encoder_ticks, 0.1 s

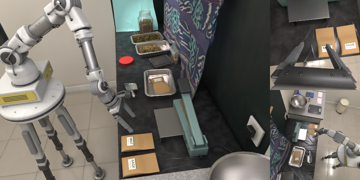R joints 3 55 -33 111 -71 -33 -108, 516 -235 87, 45 -6 -89, -20 -98 -3, 80. Torso joints 333. Camera 545 -879 798, 1 78 -63, 99 -9 -10
2078,2677,1667,3307,1235,1677,819,80,333

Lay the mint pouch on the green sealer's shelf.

2145,2701,1643,3266,1136,1613,771,80,333
